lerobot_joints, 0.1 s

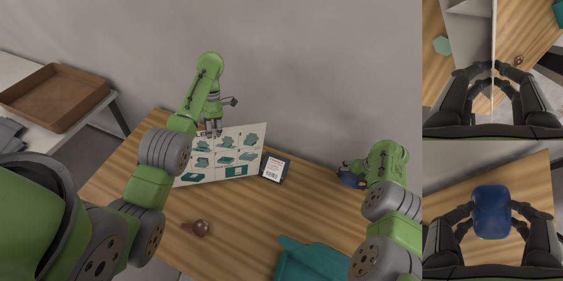R joints 22 47 13 14 20 -74 114, 657 -432 887, 18 -8 -98, -42 -91 0, 56, tips 18 -37 146, 18 35 146, -18 38 146, -18 -43 146. L joints 0 20 70 11 70 -150 92, 560 163 1078, -23 -12 -97, -86 -45 26, 0, tips 19 7 146, 18 -6 146, -18 -6 145, -18 7 146. Torso joints 836. Base. Camera 106 22 1674, 57 19 -80, 31 -95 0
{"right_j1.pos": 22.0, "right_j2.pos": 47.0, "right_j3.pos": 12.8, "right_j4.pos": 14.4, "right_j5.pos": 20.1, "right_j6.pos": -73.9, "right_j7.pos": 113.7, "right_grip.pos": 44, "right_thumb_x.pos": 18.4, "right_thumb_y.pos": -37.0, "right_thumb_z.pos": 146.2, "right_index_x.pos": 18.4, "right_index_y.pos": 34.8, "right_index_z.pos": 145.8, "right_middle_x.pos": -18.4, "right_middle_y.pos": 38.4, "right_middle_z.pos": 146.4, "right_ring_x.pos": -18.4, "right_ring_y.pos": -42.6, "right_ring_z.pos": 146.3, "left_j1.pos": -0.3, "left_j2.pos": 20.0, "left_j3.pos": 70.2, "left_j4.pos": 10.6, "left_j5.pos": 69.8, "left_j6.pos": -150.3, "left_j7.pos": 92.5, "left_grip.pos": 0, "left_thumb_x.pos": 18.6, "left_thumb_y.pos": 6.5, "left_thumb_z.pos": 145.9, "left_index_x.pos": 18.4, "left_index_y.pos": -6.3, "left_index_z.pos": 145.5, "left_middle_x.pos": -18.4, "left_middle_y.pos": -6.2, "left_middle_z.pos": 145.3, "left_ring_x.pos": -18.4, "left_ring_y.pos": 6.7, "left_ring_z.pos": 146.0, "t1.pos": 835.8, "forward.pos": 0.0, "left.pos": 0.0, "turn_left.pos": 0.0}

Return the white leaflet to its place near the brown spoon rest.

{"right_j1.pos": 22.0, "right_j2.pos": 46.6, "right_j3.pos": 13.3, "right_j4.pos": 14.5, "right_j5.pos": 20.2, "right_j6.pos": -74.1, "right_j7.pos": 113.8, "right_grip.pos": 32, "right_thumb_x.pos": 18.3, "right_thumb_y.pos": -32.3, "right_thumb_z.pos": 145.8, "right_index_x.pos": 18.4, "right_index_y.pos": 18.5, "right_index_z.pos": 142.4, "right_middle_x.pos": -18.4, "right_middle_y.pos": 17.9, "right_middle_z.pos": 142.6, "right_ring_x.pos": -18.4, "right_ring_y.pos": -16.2, "right_ring_z.pos": 141.7, "left_j1.pos": -0.6, "left_j2.pos": 17.9, "left_j3.pos": 72.8, "left_j4.pos": 10.4, "left_j5.pos": 70.3, "left_j6.pos": -151.3, "left_j7.pos": 92.0, "left_grip.pos": 0, "left_thumb_x.pos": 18.6, "left_thumb_y.pos": -11.6, "left_thumb_z.pos": 135.8, "left_index_x.pos": 18.4, "left_index_y.pos": 20.2, "left_index_z.pos": 129.8, "left_middle_x.pos": -18.4, "left_middle_y.pos": 19.9, "left_middle_z.pos": 129.6, "left_ring_x.pos": -18.4, "left_ring_y.pos": -19.6, "left_ring_z.pos": 130.6, "t1.pos": 835.9, "forward.pos": 0.0, "left.pos": 0.0, "turn_left.pos": 0.0}
